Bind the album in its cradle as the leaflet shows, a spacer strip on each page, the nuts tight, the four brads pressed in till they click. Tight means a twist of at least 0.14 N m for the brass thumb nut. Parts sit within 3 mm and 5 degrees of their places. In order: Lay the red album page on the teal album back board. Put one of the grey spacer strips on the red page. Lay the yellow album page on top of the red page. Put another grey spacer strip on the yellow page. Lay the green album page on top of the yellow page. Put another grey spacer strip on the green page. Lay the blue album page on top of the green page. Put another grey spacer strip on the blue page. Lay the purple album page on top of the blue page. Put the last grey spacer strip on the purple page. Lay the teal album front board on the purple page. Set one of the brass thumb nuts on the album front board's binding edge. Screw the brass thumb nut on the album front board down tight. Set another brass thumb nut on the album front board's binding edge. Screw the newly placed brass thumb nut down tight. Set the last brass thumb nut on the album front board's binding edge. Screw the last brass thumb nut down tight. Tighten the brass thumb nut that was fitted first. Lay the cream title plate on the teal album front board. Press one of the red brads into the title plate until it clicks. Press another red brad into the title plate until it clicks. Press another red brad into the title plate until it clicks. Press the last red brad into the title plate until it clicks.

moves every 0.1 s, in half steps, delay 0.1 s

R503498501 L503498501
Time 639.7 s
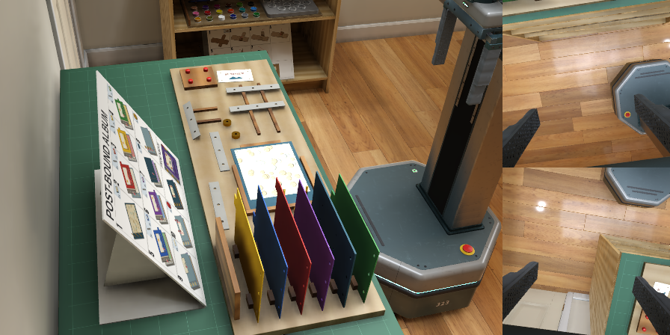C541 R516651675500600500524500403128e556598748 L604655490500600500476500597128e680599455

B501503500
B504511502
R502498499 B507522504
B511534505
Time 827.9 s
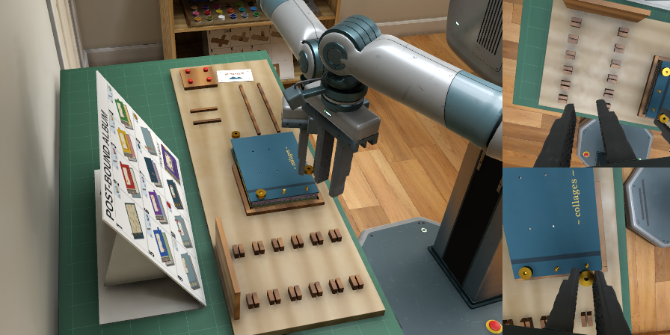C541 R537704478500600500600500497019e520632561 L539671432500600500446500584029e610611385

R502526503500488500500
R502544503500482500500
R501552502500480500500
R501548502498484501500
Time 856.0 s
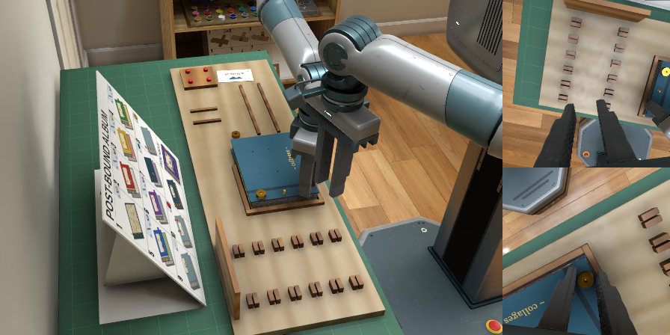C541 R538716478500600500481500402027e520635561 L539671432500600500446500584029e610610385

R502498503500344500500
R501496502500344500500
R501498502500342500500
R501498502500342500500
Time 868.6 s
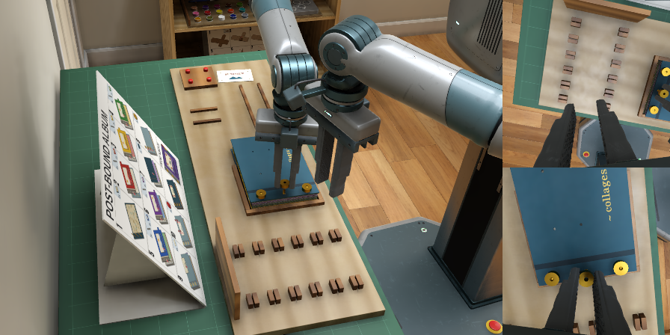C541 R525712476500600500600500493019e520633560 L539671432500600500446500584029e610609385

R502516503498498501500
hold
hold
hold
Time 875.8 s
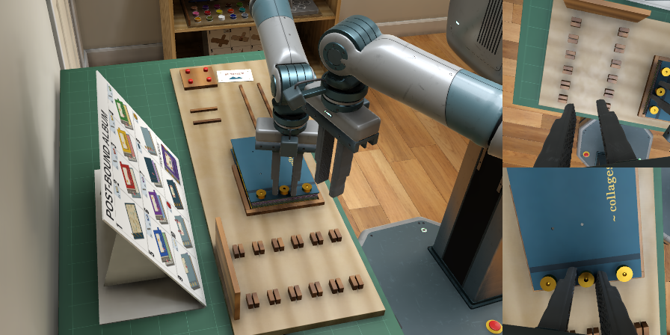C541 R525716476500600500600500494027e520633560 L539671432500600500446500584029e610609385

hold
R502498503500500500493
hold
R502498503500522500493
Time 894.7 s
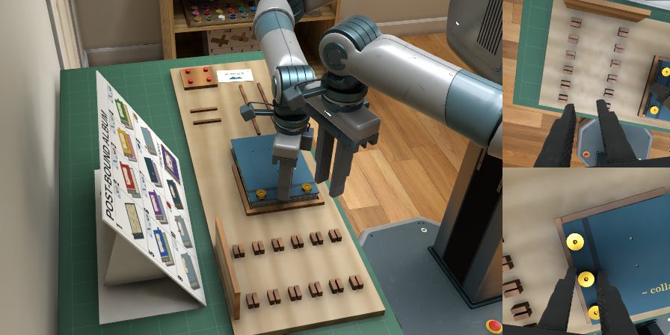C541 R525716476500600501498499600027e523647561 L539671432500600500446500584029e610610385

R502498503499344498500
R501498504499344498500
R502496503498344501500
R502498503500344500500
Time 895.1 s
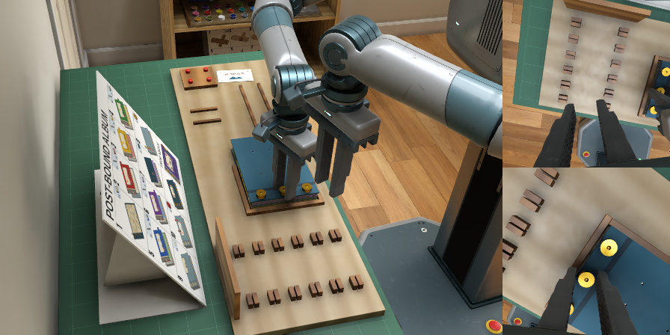C541 R525716476500600500423500564027e522644561 L539671432500600500446500584029e610610385

R501496502500344500500
R501498502500344500500
R501498502499344498500
R502498503499342498500
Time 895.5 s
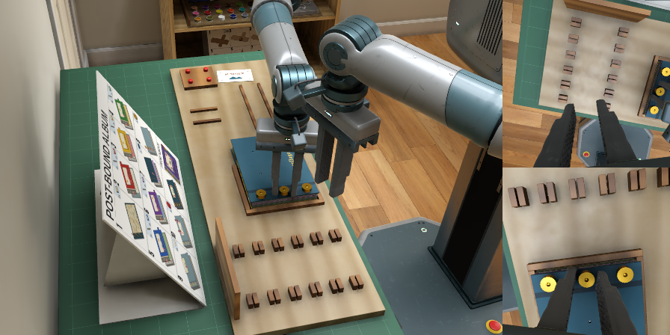C541 R526716476500600500401500484027e521640561 L539671432500600500446500584029e610610385

R499498503500344500500
R501496502500344500500
R502498503500344500500
R502498503500344500500
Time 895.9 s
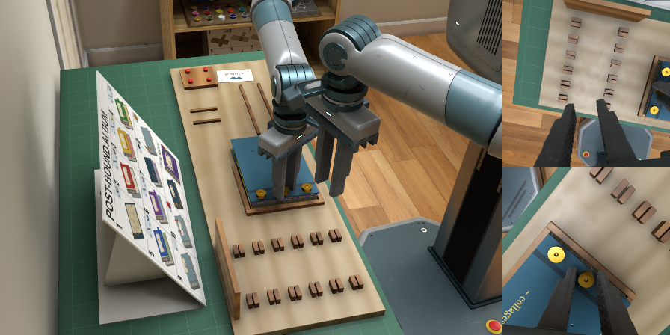C541 R525716476500600500448500415027e521638560 L539671432500600500446500584029e610610385

R501498502500344500500
R501498502500344500500
R501498502500342500500
R502498503500342500500
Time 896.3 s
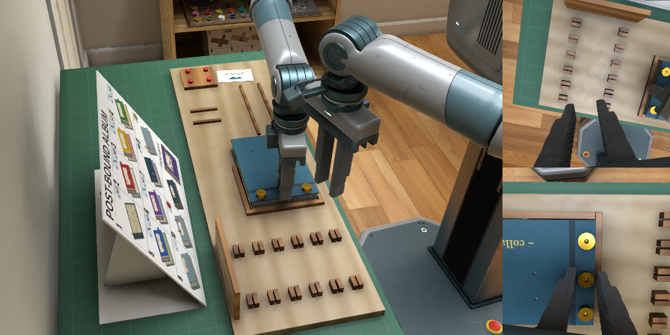C541 R525716476500600500530500405027e520636560 L539671432500600500446500584029e610610385

R502498503500344500500
R502498503500344500500
R501498502500344500500
R501496502500374500500
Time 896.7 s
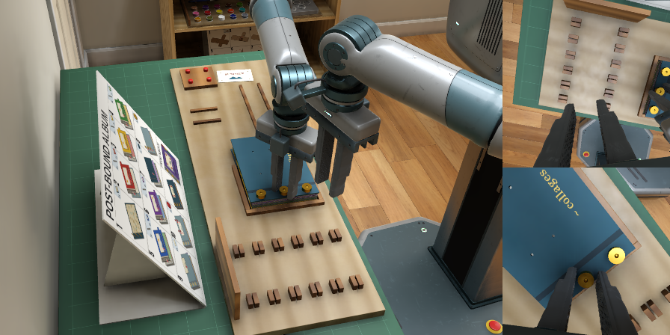C541 R525716476500600500592500460027e520634560 L539671432500600500446500584029e610610385

R501496502500420500493
hold
R502498503500486500493
hold
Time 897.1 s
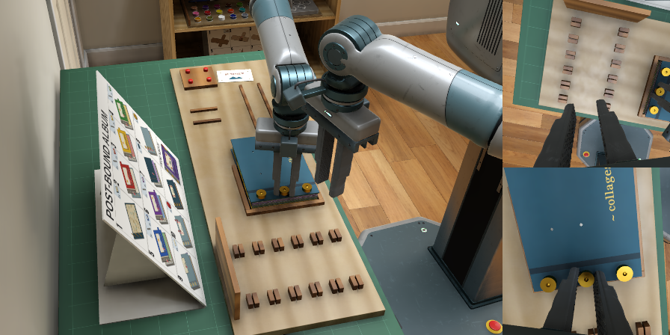C541 R525716476500600500600500494020e520633560 L539671432500600500446500584029e610610385

R502498503500498500493
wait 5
R501498504
hold
hold
R501498504500546500500
R501498504500594500500
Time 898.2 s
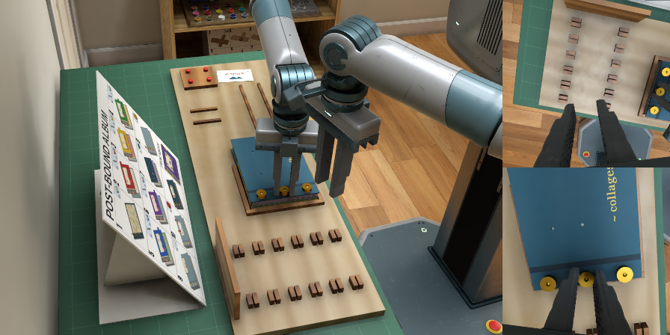C541 R525716476500600500600500494020e520633560 L540671432500600500446500584029e610610385

R502498503500632500500
R501498502500646500500
R501498502500652500500
R499498503500654500500
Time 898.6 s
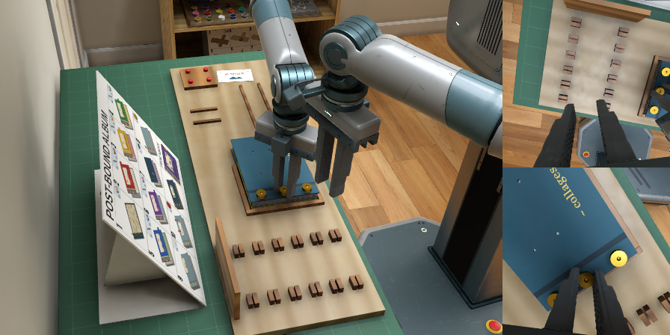C541 R526716476500600500574500433019e520635560 L539671432500600500446500584029e610610385

R501498504500654500500
R501498504500654500500
R501498504500654500500
R501498504500654500500
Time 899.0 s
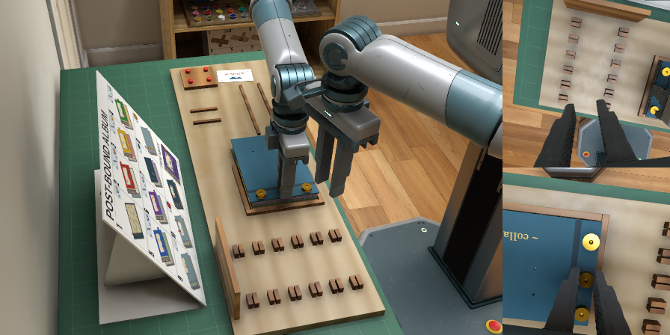C541 R526716476500600500499500400019e520637561 L539671432500600500446500584029e610610385

R501498504500654500500
R501498504500654500500
R502498503500654500500
R502498503500654500500
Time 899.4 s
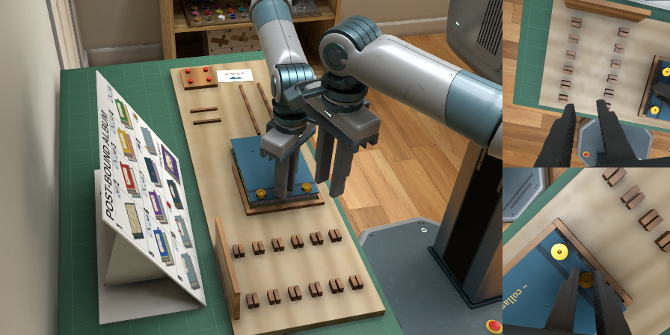C541 R525716476500600500425500434019e521639561 L539671432500600500446500584029e610610385

R502498503500654500500
R502498503500654500500
R502498503500654500500
R501498504500654500500
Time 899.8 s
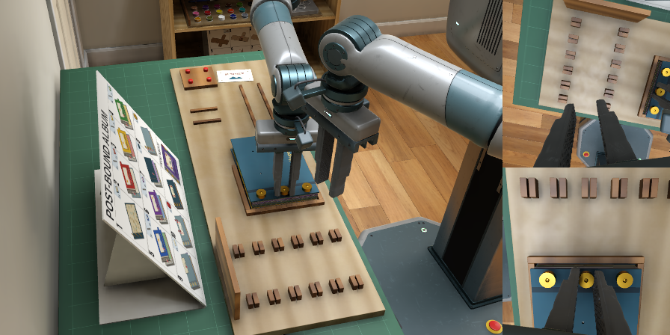C541 R525716476500600500401500513019e521641561 L539671432500600500446500584029e610610385

R502498503500654500500
R502498503500654500500
R502498503500654500500
R502498503500654500500
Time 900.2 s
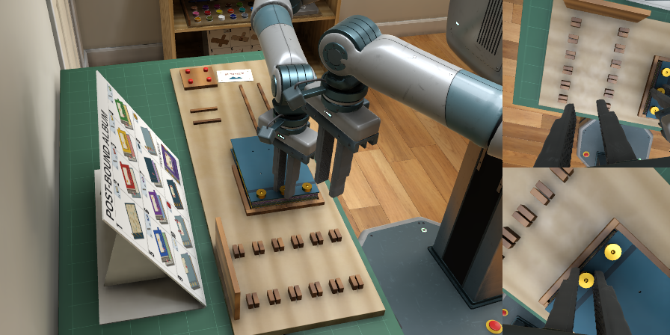C541 R525716476500600500443500582019e522645561 L539671432500600500446500584029e610610385

R502498503499654498500
R502498503499648498500
R502498503500608500500
R502498503500564500500
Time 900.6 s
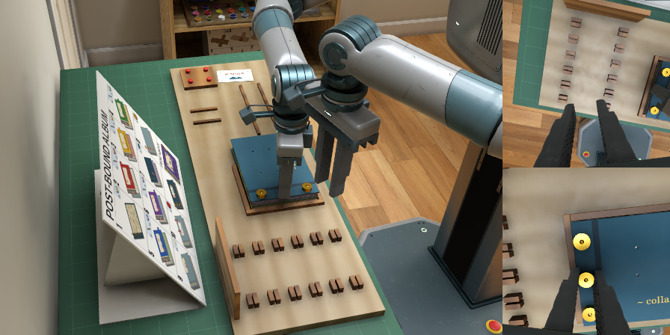C541 R525716476500600500521500598020e523648562 L539671432500600500446500584029e610610385

hold
hold
hold
hold
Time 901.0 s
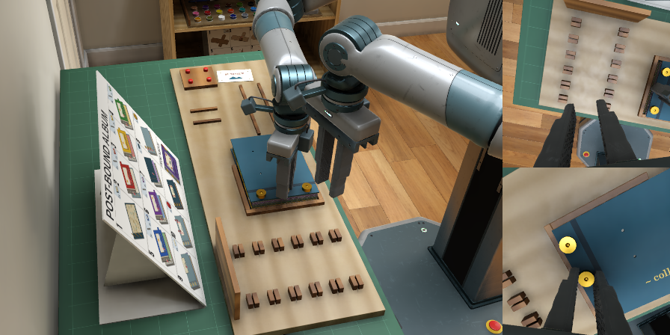C541 R526716476500600500539500592020e523649561 L540671432500600500446500584029e610610385

R501498502500530500500
R501498502500554500500
R502498503500554500500
hold
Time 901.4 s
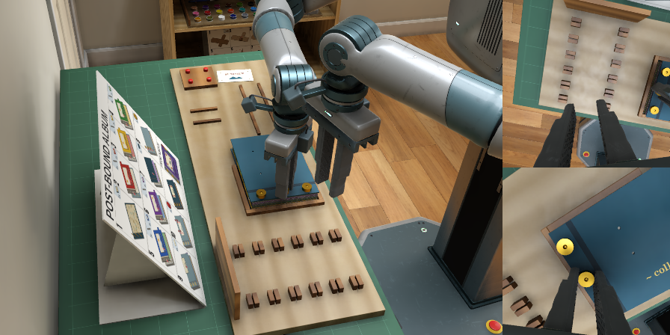C541 R525716476500600500554500584020e523650561 L539671432500600500446500584029e610610385

hold
hold
hold
hold
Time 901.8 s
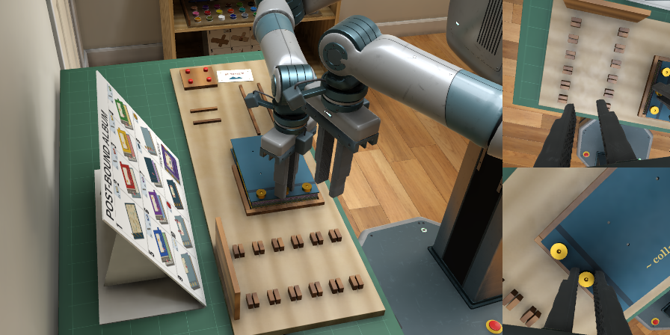C541 R525716476500600500562500579019e523650561 L539671432500600500446500584029e610610385

R502498503500528500500
R502498503500554500500
R502498503500552500500
R502498503500534500500
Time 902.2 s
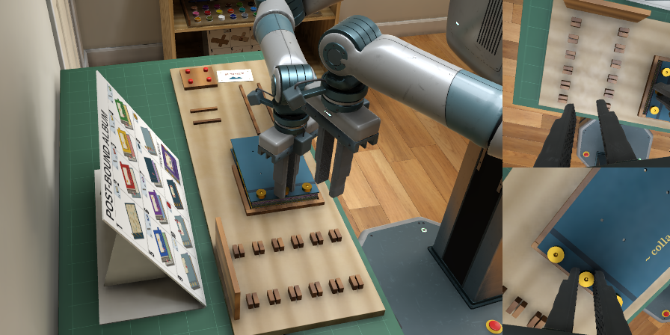C541 R526716476500600500576500565019e523652561 L539671432500600500446500584029e610610385

hold
R501498504
hold
hold
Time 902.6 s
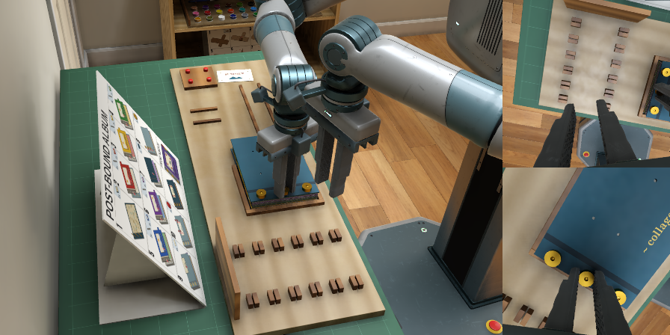C541 R526716476500600500580500560019e524652561 L539671432500600500446500584029e610610385

R501498504500500500511
hold
hold
hold
R500496500
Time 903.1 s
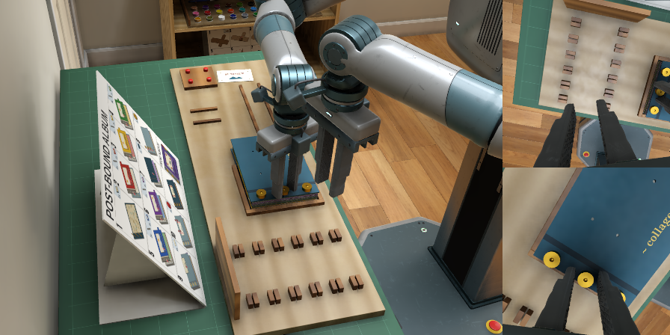C541 R525716476500600500580500560030e524652562 L539671432500600500446500584029e610610385

R501488502
R501478502500496500500
R496470501500474500500
R490470500500446500500
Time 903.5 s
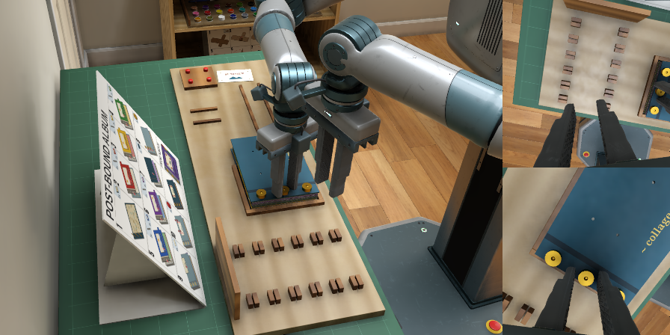C541 R525714476500600500578500563030e523650561 L539671432500600500446500584029e610610385

R482478498500414500500
R478488496500390500500
R472494495500374500500
R472498495500368500500
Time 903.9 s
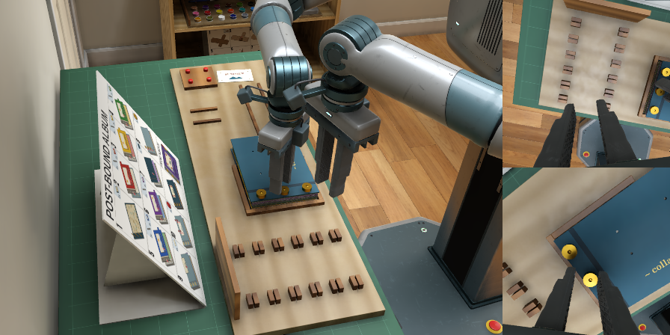C541 R522712475500600500535500594030e522646560 L539671432500600500446500584029e610610385

R471496496498366501500
R471498496498366501500
R471498496498368501500
R472500495500374500500
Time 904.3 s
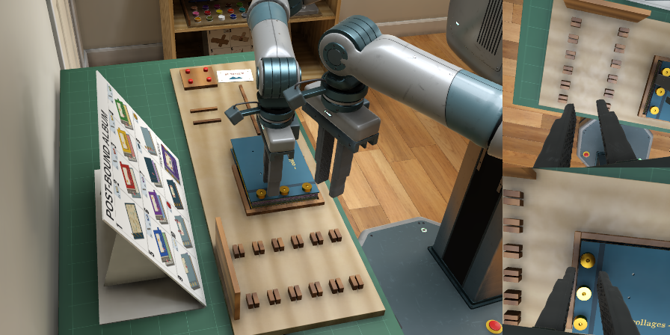C541 R517711474500600500464500593030e522642559 L539671432500600500446500584029e610610385

R478510496500394500500
R484520499500420500500
R490524500498452501500
R495522503498476501500
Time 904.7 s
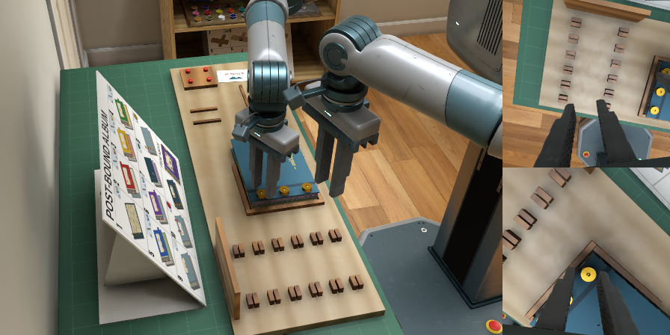C541 R514714473500600500424500565030e522641558 L539671432500600500446500584029e610610385

R499514503
R501508504500496500493
R501502502
R501498502500500500500
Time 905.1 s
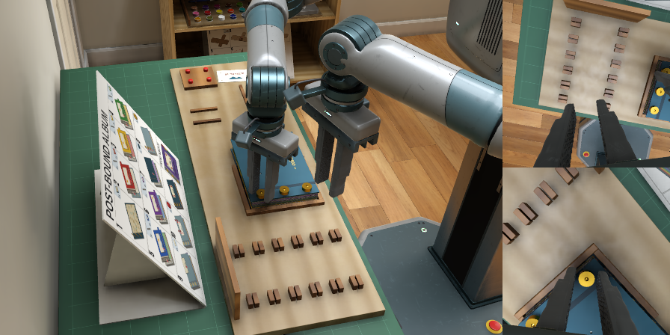C541 R513716473500600500421500561023e522642558 L539671432500600500446500584029e610610385

R501498502500500500493
hold
R502498503500500500493
hold
R502498503498500501493
hold
